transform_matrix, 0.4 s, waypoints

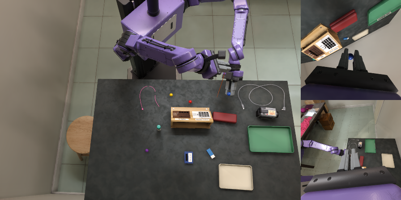R 576 -119 587, 43 67 -61, 84 -54 0, 8. L 630 -4 189, 53 -66 -54, 82 22 53, 18. Base. Camera 705 -582 1447, -27 19 -95, 70 71 -6
right matrix: 0.327 0.840 0.434 0.576 0.511 -0.543 0.666 -0.119 0.795 0.004 -0.607 0.587; gripper: 0.008
left matrix: 0.231 0.818 0.527 0.630 0.718 0.223 -0.660 -0.004 -0.657 0.530 -0.536 0.189; gripper: 0.018
base: 0.000 0.000 0.000

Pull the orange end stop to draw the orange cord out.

right matrix: 0.327 0.840 0.434 0.576 0.510 -0.543 0.667 -0.120 0.795 0.004 -0.606 0.587; gripper: 0.005
left matrix: 0.231 0.817 0.528 0.630 0.718 0.222 -0.659 -0.005 -0.656 0.531 -0.536 0.189; gripper: 0.011
base: 0.022 -0.002 -0.233
